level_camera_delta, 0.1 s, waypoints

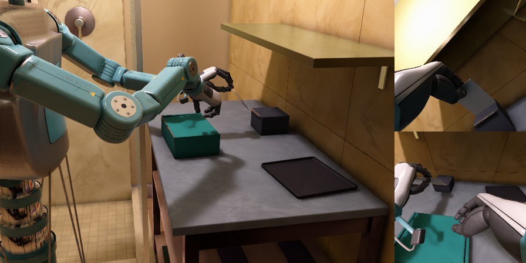R 22 379 1235, -22 75 62, 97 22 7, 12, tips 15 33 124, 21 60 125, 4 60 125. L 118 341 1397, 84 50 19, -49 87 -11, 0, tips 15 -43 122, 21 -53 124, 4 -55 124. Base. Camera 526, 0 34 94, 100 -1 0

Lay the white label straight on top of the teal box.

R500500499500501500499t500500500i500500500m500500500 L460501476500502501500t500497499i499507497m500503498 B500500500
